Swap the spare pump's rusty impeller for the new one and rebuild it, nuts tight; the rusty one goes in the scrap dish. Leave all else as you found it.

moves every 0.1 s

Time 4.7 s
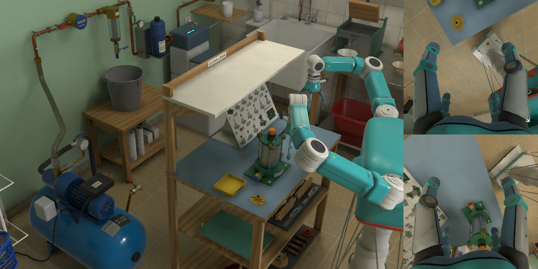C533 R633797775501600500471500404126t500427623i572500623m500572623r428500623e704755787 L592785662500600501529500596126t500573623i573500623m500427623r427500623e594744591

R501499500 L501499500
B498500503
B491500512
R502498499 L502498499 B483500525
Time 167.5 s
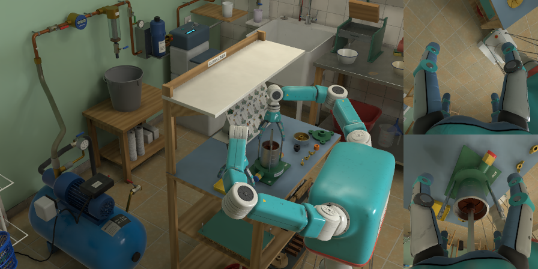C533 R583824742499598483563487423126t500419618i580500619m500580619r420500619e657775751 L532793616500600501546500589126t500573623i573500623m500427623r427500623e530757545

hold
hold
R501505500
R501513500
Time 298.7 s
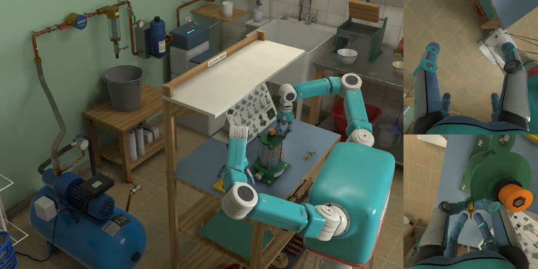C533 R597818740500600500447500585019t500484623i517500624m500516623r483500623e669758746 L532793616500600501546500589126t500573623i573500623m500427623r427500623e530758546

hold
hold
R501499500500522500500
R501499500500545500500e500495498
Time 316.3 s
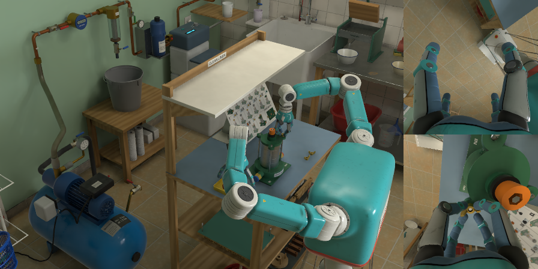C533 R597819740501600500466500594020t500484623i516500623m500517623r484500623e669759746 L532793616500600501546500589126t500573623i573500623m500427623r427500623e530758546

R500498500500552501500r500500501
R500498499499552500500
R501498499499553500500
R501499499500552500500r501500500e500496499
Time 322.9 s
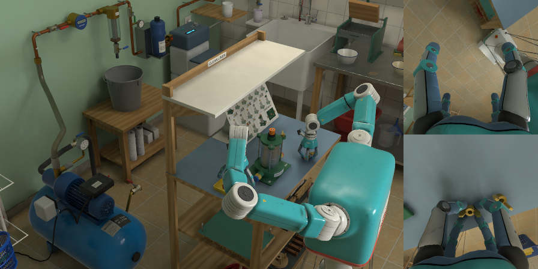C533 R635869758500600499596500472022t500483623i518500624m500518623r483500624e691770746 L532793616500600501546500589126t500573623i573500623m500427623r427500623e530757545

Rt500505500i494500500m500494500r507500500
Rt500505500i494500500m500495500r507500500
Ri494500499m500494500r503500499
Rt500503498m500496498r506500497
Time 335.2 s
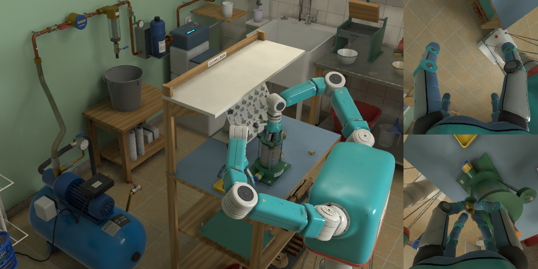C533 R581818717500600501561500579020t500483623i516500623m500517623r484500623e649753742 L532793616500600501546500589126t500573623i573500623m500427623r427500623e530757546

R501498500499556500500e500493496
R500499500499555500500
R500499499500555500500
R501499499500556500500t500501499
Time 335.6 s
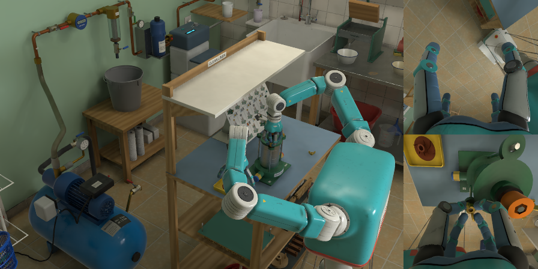C533 R581818717500600500600500509020t500483623i516500623m500517623r484500623e648751741 L532793616500600501546500589126t500573623i573500623m500427623r427500623e530758546

R501498499500556500500t500501499e499491495
R501498499500556500500
R500498499500556500500
R501499499500556500500
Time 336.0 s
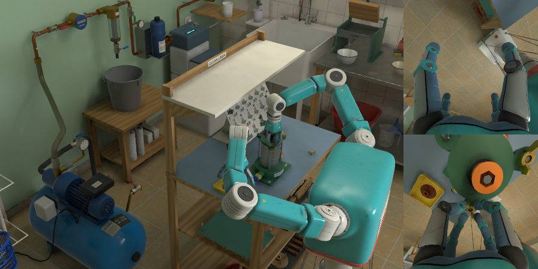C533 R581818717501600500573500432020t500483623i516500623m500517623r484500623e648748739 L532793616500600501546500589126t500573623i573500623m500427623r427500623e530758546

R501499499500556500500e500490494
R501498499499555501500
R501498499499555500500t500502499
R501499499500555500500t500502499m500499499
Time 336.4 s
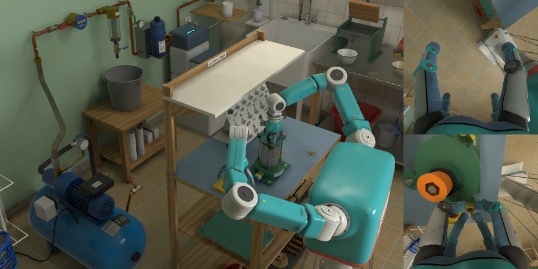C533 R581818717500600500499500400020t500483623i516500623m500517623r484500623e648744737 L532793616500600500546500589126t500573623i573500623m500427623r427500623e530758546

R500499499500555500500t500502499e498489492
R501497499499551500500t500502500
R502488499500525500500
R502481499500495500500
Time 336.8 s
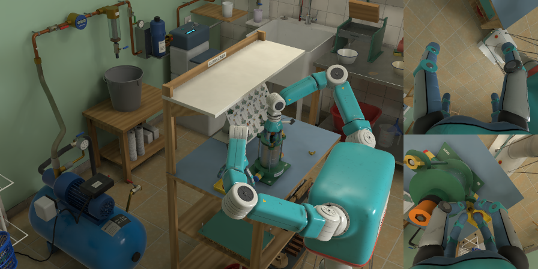C533 R581817717500600500439500421019t500483624i516500623m500516623r484500623e648740734 L532793616500600500546500589126t500573623i573500623m500427623r427500623e530758546

R501484499500468500500
R501493499500452500500t500500499m500500501
R501499500501447500500t500499500
R501499500501446500500e500507505
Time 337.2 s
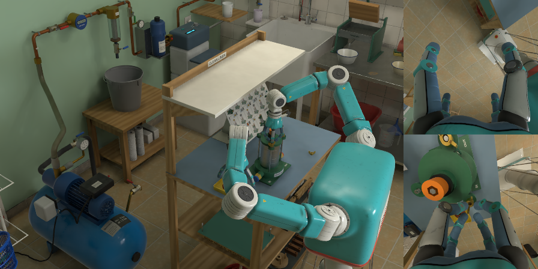C533 R581813717501600500496500400018t500485623i516500623m500516623r484500623e649743736 L532793616500600501546500589126t500573623i573500623m500427623r427500623e530758546

R501498500500445500500
R501498499500445500500
R500499500500446501500
R500499500501445500500e500505503
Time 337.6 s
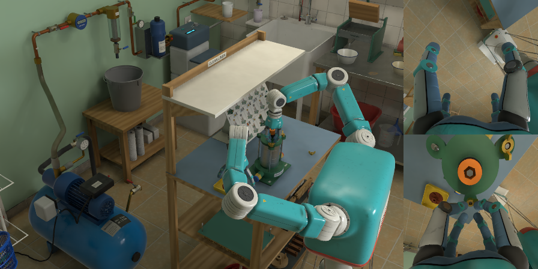C533 R581813717500600500570500429019t500484623i516500623m500516624r484500623e649747738 L532793616500600501546500589126t500573623i573500623m500427623r427500623e530758545

R501499499501445500500
R501498499500445500500
R501499500500445500500
R501499500500445500500e502506504
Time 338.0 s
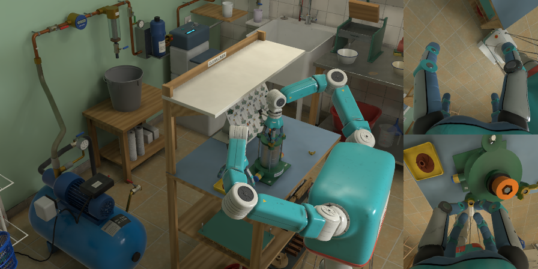C533 R581813717500600500600500493019t500484623i516500623m500516624r484500623e649750740 L532793616500600501546500589126t500573623i573500623m500427623r427500623e530758546

R501499500501446500500
R501498500501445500500
R501499500500445500500e501506503
R501499500500445500500
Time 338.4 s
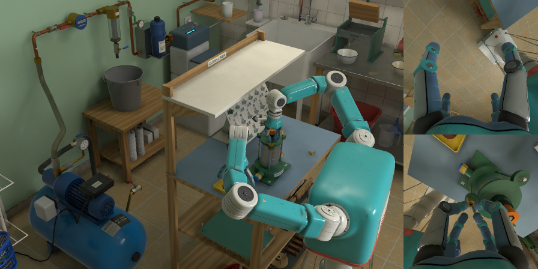C533 R581813717500600500566500575019t500484623i516500623m500516624r484500623e649752741 L532793616500600501546500589126t500573623i573500623m500427623r427500623e530758546

R501498499500445500500
R501498499500446500500
R501499500500445500500e500504502
R501499500500446500500
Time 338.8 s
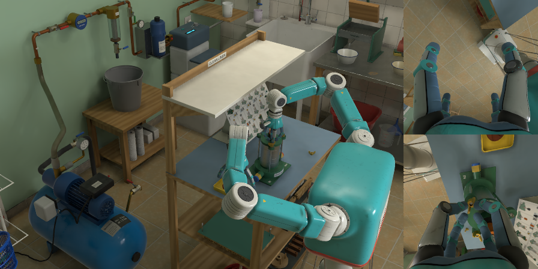C533 R581813717500600500490500600019t500484623i516500623m500516624r484500623e649755743 L532793616500600501546500589126t500573623i573500623m500427623r427500623e530758546

R501499499500445500500
R501499499501445500500
R500499500501445500500e499504502
R500500500500449500500
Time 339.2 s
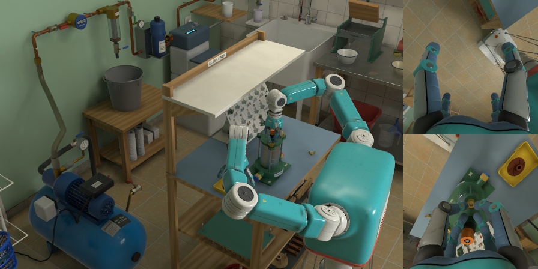C533 R581813717500600500427500569019t500484623i516500623m500516624r484500623e649757744 L532793616500600501546500589126t500573623i573500623m500427623r427500623e530758546

R501508499500467500500
R501517499
R501513500
hold
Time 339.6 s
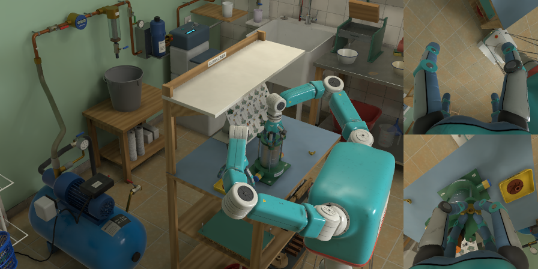C533 R581818717500600500406500535019t500484623i516500623m500516624r484500623e648760745 L532793616500600500546500589126t500573623i573500623m500427623r427500623e530757545

hold
R501498499
R500498499500504500500
R500499499500522500500
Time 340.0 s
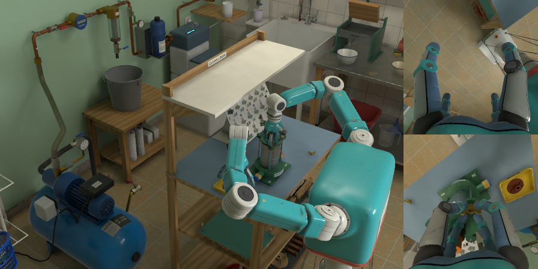C533 R581818717500600500407500536019t500484623i516500623m500516624r484500623e648760745 L532793616500600501546500589126t500573623i573500623m500427623r427500623e530757545

R501499500500541500500e501494498
R501498500500550500500
R501498499499552500500
R501498499500553501500
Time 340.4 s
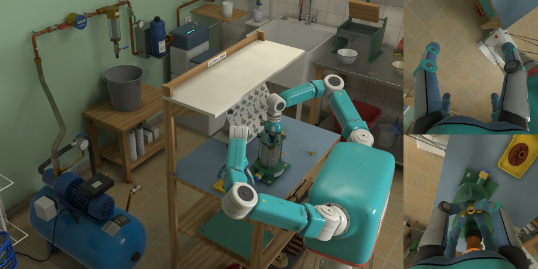C533 R580818717500600500452500588019t500484623i517500623m500516624r483500623e648758744 L532793616500600501546500589126t500573623i573500623m500427623r427500623e530757545

R501498499500553501500e501493497
R501498499500553500500
R501498499499553500500
R501499499499553500500i499500500r501500500e500494497
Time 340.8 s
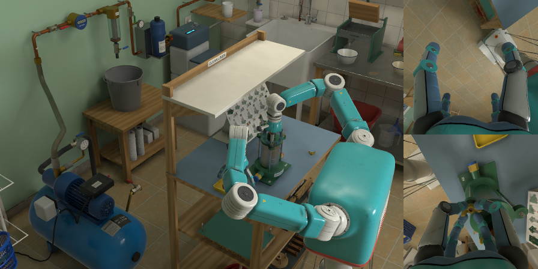C533 R581818717500600500529500596019t500484623i517500623m500516624r483500623e648756743 L532793616500600501546500589126t500573623i573500623m500427623r427500623e530758546

R500498499500553500500
R500498499500553500500
R501499499500553501500
R501499499500552500500e500492496
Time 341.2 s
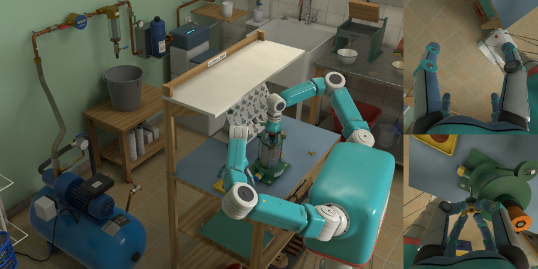C533 R580818717500600500583500555019t500484623i517500623m500516624r483500623e649754742 L532793616500600501546500589126t500573623i573500623m500427623r427500623e530758546

R500498499500552500500
R500498499500553500500i498500500
R501499500500553500500
R501499500500553500500e499492496
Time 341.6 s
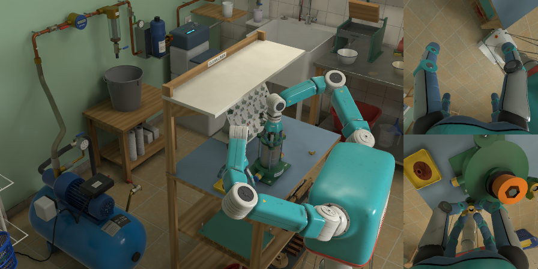C533 R580818717500600500595500470019t500484623i517500624m500516624r484500623e648751740 L532793616500600501546500589126t500573623i573500623m500427623r427500623e530758546

R501499499500553500500
R501498499499553500500
R501499499499553500500i498500499
R501499499500553500500e499491494
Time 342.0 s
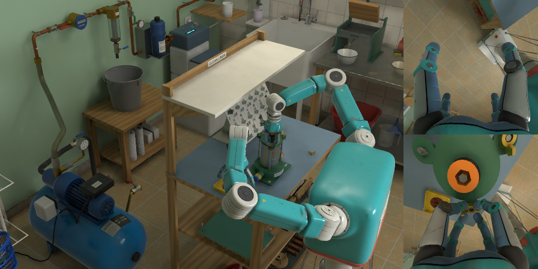C533 R580818717501600500546500411019t500484623i517500624m500516624r484500623e648748739 L532793616500600500546500589126t500573623i573500623m500427623r427500623e530758546

R500498499500552500500
R500498499500553500500
R500499499500552500500i498500499
R500498499500552500500e499490494
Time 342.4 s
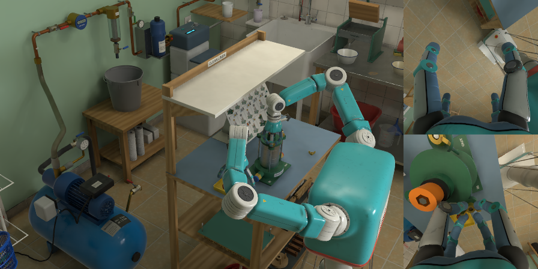C533 R580818717501600500479500402018t500484623i517500624m500516624r484500623e648744736 L532793616500600500546500589126t500573623i573500623m500427623r427500623e530758546

R500496499500548501500t500499500
R500488498500523501500
R501481499500493500500
R501484500500468500500
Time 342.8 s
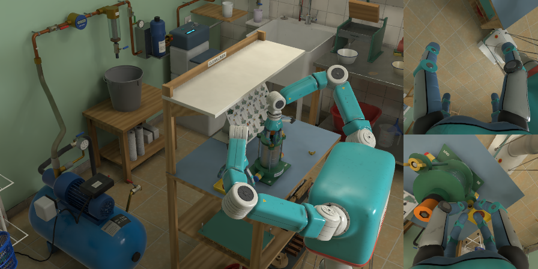C533 R580814717500600500439500420019t500483623i516500623m500516624r484500623e648741735 L532793616500600501546500589126t500573623i573500623m500427623r427500623e530757545

R501494500500453500500i500500499
R501499500500446500500i501500500e500508505
R501499500501445500500
R501498500501446500500
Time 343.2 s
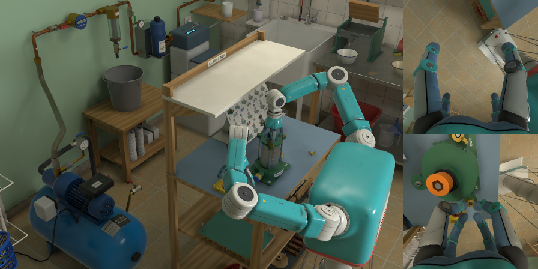C533 R580813717500600500510500401019t500483623i516500622m500516624r484500623e649744737 L532793616500600501546500589126t500573623i573500623m500427623r427500623e530758546

R501498500500445500500
R501499500500445500500e500506504
R501499499501445500500
R500498499501445500500
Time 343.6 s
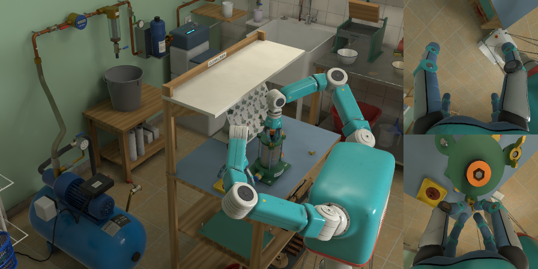C533 R580813717500600500580500440019t500483623i516500623m500516624r484500623e649747739 L532793616500600501546500589126t500573623i573500623m500427623r427500623e530757545

R501499500500445500500
R501499500500446500500e501506503
R501499500500446500500
R501498499501445500500
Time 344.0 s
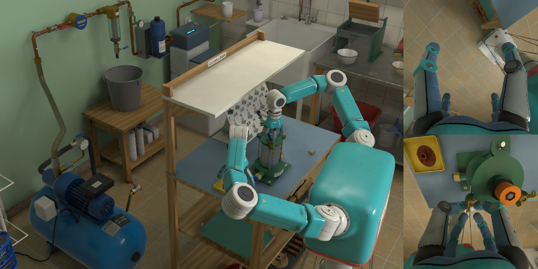C533 R580813717500600500598500517019t500483623i516500623m500516624r484500623e649751741 L532793616500600501546500589126t500573623i573500623m500427623r427500623e530758546

R501498500500445501500
R501499500500445500500e501505503
R501499500501445500500
R501499499501445500500
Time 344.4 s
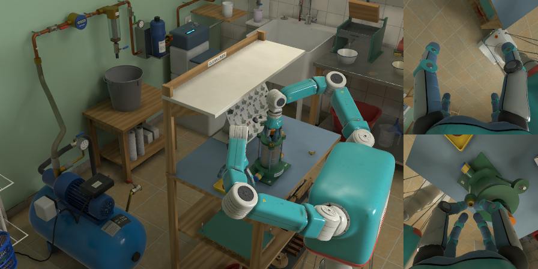C533 R580813717500600500554500584019t500483623i516500623m500516624r484500623e649753742 L532793616500600501546500589126t500573623i573500623m500427623r427500623e530757546

R501499499500445500500
R501499500500445500500e499505502
R501499500500445500500
R501498499500446500500
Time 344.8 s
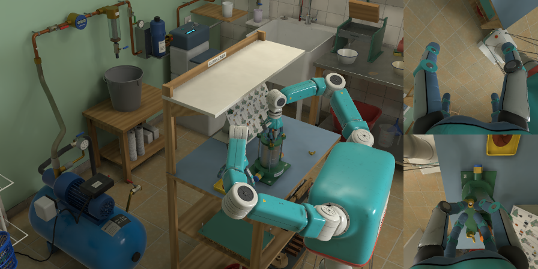C533 R580813717500600500485500599019t500483623i516500623m500516624r484500623e649756743 L532793616500600501546500589126t500573623i573500623m500427623r427500623e530757546

R501499500501446500500e499505502
R500499500501445500500
R500500499500448500500
R501509499500468500500
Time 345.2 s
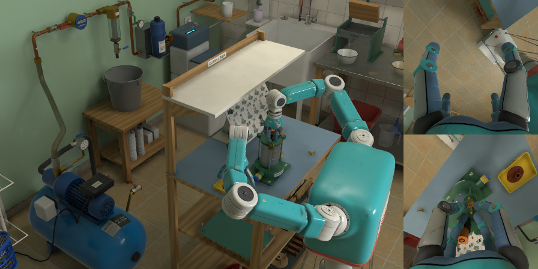C533 R580813717500600500418500557019t500483623i516500623m500516624r484500623e648759744 L532793616500600501546500589126t500573623i573500623m500427623r427500623e530757545

R501516500
R501512500
R501504499500500500500
hold
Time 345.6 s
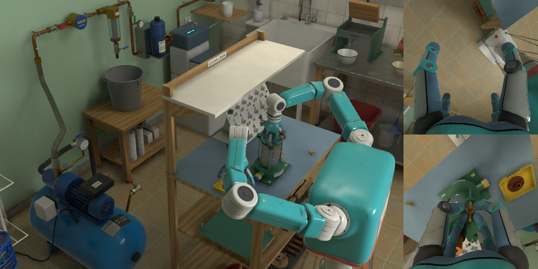C533 R580818717500600499409500540019t500483623i516500623m500516624r484500623e648761745 L532793616500600501546500589126t500573623i573500623m500427623r427500623e530757545

hold
R500498500500523500500e500495498
R500498500500547500500
R501498499500555500500
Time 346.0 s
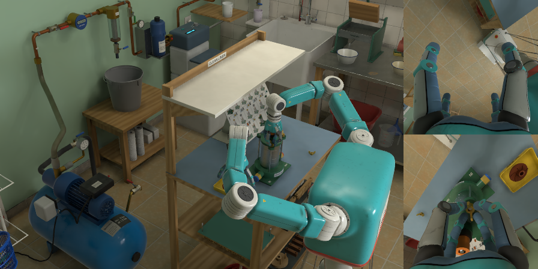C533 R580818717500600500427500569020t500483623i516500623m500516624r484500623e648760745 L532793616500600501546500589126t500573623i573500623m500427623r427500623e530758546

R501498499499555500500e501494498
R500498499499556501500m500500499
R500499499500556500500t500501500
R501499499500555500500e500493497
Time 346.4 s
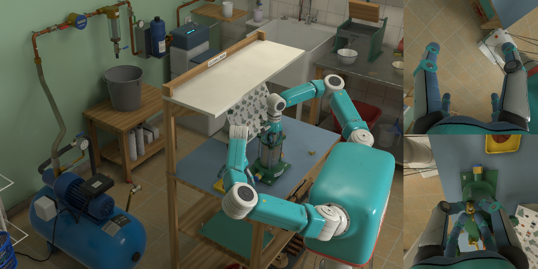C533 R580818717500600500501500600020t500483623i516500623m500517623r484500623e648758744 L532793616500600501546500589126t500573623i573500623m500427623r427500623e530757546

R501498500500556500500
R501498500500556500500
R501499499500556500500
R500498499500556500500e500491496
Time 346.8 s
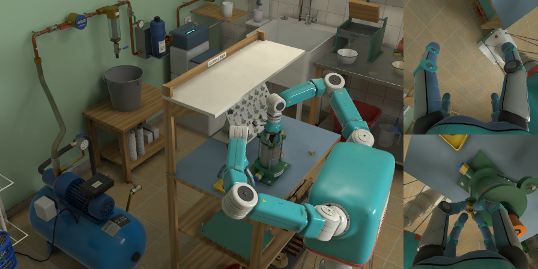C533 R580818717500600500575500566020t500484623i516500623m500517623r484500623e648755743 L532793616500600500546500589126t500573623i573500623m500427623r427500623e530758546

R501498499500555500500
R501498499500555501500
R501499499500556501500m500498500
R501499499499556500500e499492496
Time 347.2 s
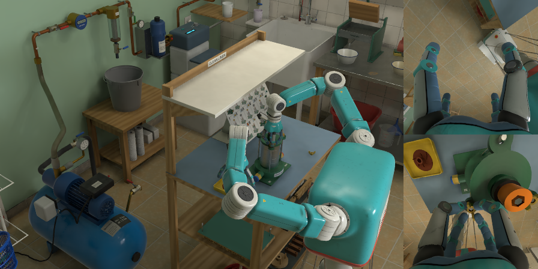C533 R580818717500600501599500489020t500484623i516500623m500517623r484500623e648752741 L532793616500600500546500589126t500573623i573500623m500427623r427500623e530758546

R501498499499556500500
R500498499500556500500
R500499499500555500500
R500498499500556500500m500499499e499492495
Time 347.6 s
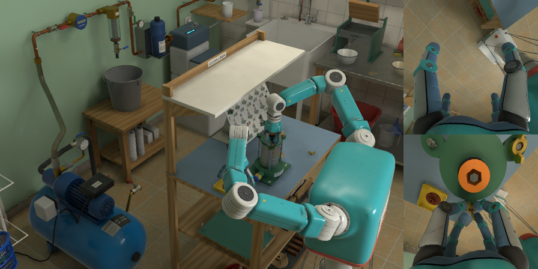C533 R580818717500600500558500419019t500484623i516500623m500516623r484500623e648749740 L532793616500600500546500589126t500573623i573500623m500427623r427500623e530757545

R500498499500556500500
R500498499500555500500
R500499499499556500500e499492495
R500499499499556500500
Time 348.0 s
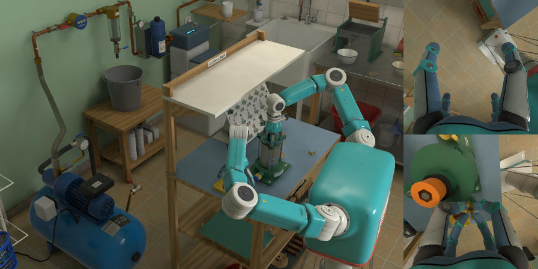C533 R580818717501600500480500402019t500483623i516500623m500516623r484500623e648746738 L532793616500600500546500589126t500573623i573500623m500427623r427500623e530757546

R501497499500551500500
R501488499500525500500
R501481500500494500500
R501484499500468500500
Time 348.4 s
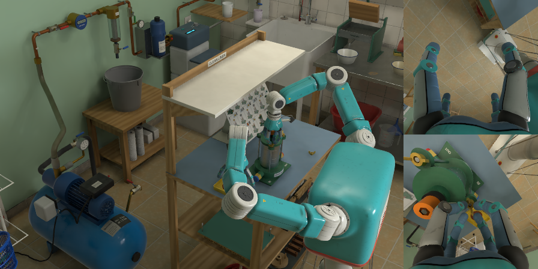C533 R580814717500600500445500416019t500484623i516500623m500516623r484500623e649743736 L532793616500600501546500589126t500573623i573500623m500427623r427500623e530757546

R502494500500453500500m500500501e501504503
R501499501501447500500e501506504
R501499500501445500500m500501500
R501498499500446500500
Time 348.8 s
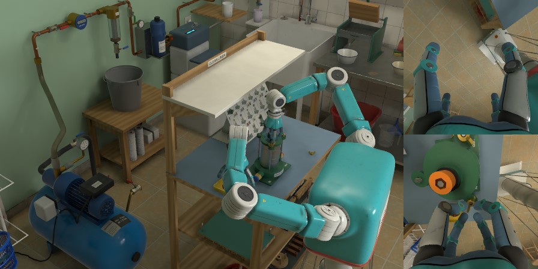C533 R580813717501600500517500401019t500484623i516500623m500516623r484500623e649746738 L532793616500600501546500589126t500573623i573500623m500427623r427500623e530758545

R501498499500445500500e501506504
R501499500500445500500
R501499500501445500500
R501499500501445501500
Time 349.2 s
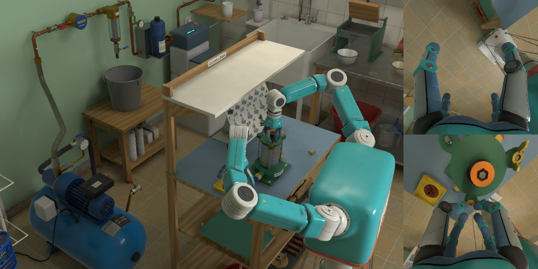C533 R580813717501600500584500445019t500484623i516500623m500517623r484500623e649749740 L532793616500600501546500589126t500573623i573500623m500427623r427500623e530758546

R501499499500446500500e501505503
R501499500500445500500
R500498499500445500500
R501499500500445500500
